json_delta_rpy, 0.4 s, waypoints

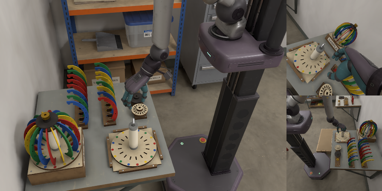R 455 107 198, 1 -1 -100, 93 36 1, 52, tips 15 13 124, 24 80 125, 6 81 125, -10 41 62, -22 39 56. Base. Camera 593 923 991, -15 -72 -67, -98 19 1

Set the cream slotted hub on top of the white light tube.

{"arm": {"position": {"x": -36.1, "y": -110.6, "z": -34.8}, "rotation": {"roll": 0.4, "pitch": 0.7, "yaw": 2.5}, "thumb": {"thumb_x": 0.1, "thumb_y": 0.2, "thumb_z": 0.0}, "index": {"index_x": 0.0, "index_y": 0.4, "index_z": 0.0}, "middle": {"middle_x": 0.1, "middle_y": 0.1, "middle_z": 0.0}, "ring": {"ring_x": -0.6, "ring_y": -0.3, "ring_z": 3.5}, "little": {"little_x": 0.9, "little_y": 0.1, "little_z": 2.8}}}
